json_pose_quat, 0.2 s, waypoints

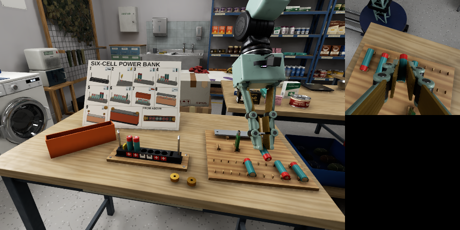R 384 -593 97, -13 49 -86, 98 21 -3, 16. Base. Camera 552 -119 363, 17 -90 -40, -98 -19 1
{"arm": {"position": [0.384, -0.593, 0.097], "rotation": [0.211, -0.611, -0.747, -0.152], "gripper": 0.016}, "base": [0.000, 0.000, 0.000]}

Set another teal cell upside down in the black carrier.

{"arm": {"position": [0.404, -0.589, 0.117], "rotation": [0.182, -0.580, -0.789, -0.093], "gripper": 0.000}}
